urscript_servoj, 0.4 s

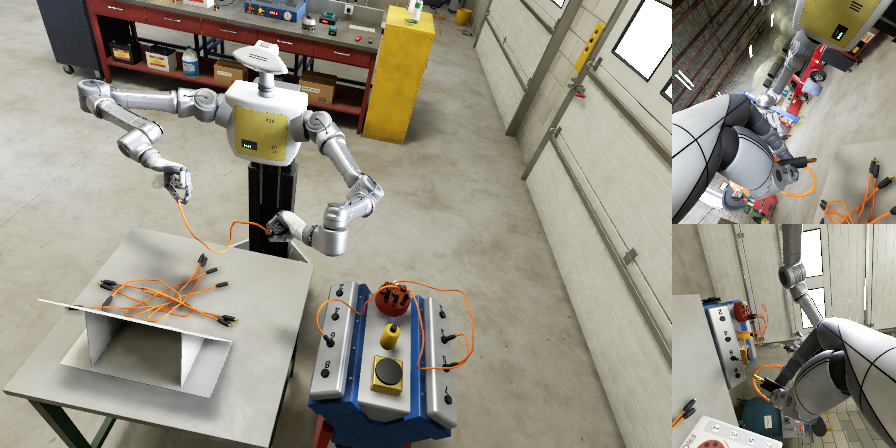R joints 66 83 -57 133 112 -20 -63, 577 -136 341, 63 43 -65, -31 90 29, 0, tips 17 40 133, 18 60 135, 7 49 67, -11 46 60. L joints 66 50 -31 67 144 -98 -96, 659 177 342, 3 -68 -73, 64 57 -51, 0, tips 17 -39 134, 18 -59 135, 7 -48 68, -11 -47 60. Torso joints 775. Base. Camera 1517 379 1200, -75 -1 -66, -14 98 14
servoj([1.1590, 1.4436, -0.9873, 2.3140, 1.9493, -0.3548, -1.1031]) # right
rq_move(255) # right
set_thumb([0.017, 0.040, 0.133]) # right
set_index([0.018, 0.060, 0.135]) # right
set_middle([0.007, 0.049, 0.067]) # right
set_ring([-0.011, 0.046, 0.060]) # right
servoj([1.1556, 0.8726, -0.5447, 1.1674, 2.5056, -1.7055, -1.6743]) # left
rq_move(255) # left
set_thumb([0.017, -0.039, 0.134]) # left
set_index([0.018, -0.059, 0.135]) # left
set_middle([0.007, -0.048, 0.068]) # left
set_ring([-0.011, -0.047, 0.060]) # left
set_torso([0.775])
set_base([0.000, 0.000, 0.0000])

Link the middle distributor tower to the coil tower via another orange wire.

servoj([1.1638, 1.4425, -0.9928, 2.3160, 1.9402, -0.3523, -1.0946]) # right
set_thumb([0.022, 0.071, 0.118]) # right
set_index([0.024, 0.029, 0.118]) # right
set_ring([-0.011, 0.045, 0.061]) # right
servoj([1.1539, 0.8740, -0.5432, 1.1657, 2.5074, -1.7071, -1.6753]) # left
set_thumb([0.021, -0.073, 0.117]) # left
set_index([0.024, -0.027, 0.117]) # left
set_base([0.001, 0.075, 0.0000])
